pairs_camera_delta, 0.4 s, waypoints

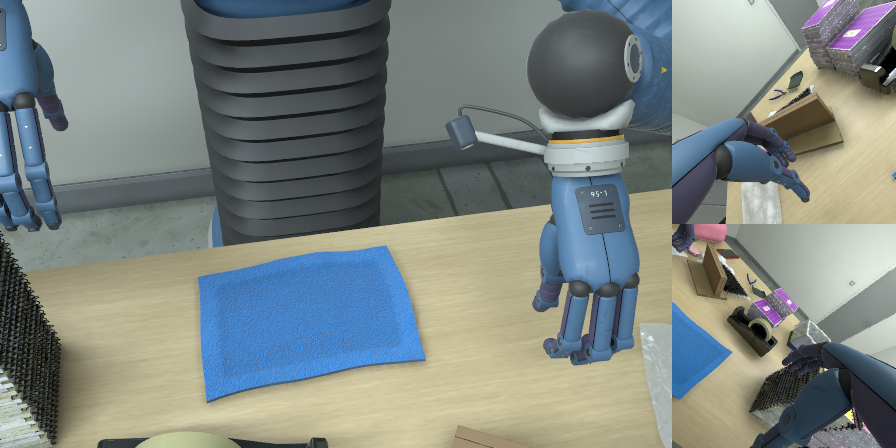R -266 -55 639, 1 70 71, 17 70 -69, 116, tips 15 -27 139, 23 111 142, 6 111 142, -11 111 137. L 201 91 637, 1 70 71, -14 -71 69, 35, tips 15 -15 145, 23 -63 142, 6 -65 142, -10 -67 137. Camera 636, -1 -70 -71

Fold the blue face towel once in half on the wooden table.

R: position x=+0 y=+0 z=+0 rotation rx=-0.1 ry=-0.1 rz=+0.0 | L: position x=-53 y=-23 z=+20 rotation rx=+1.9 ry=+20.6 rz=+16.6 grip=-1 thumb thumb_x=+0 thumb_y=-2 thumb_z=+0 index index_x=+0 index_y=-2 index_z=+0 middle middle_x=+0 middle_y=-1 middle_z=+0 ring ring_x=+0 ring_y=-1 ring_z=+0
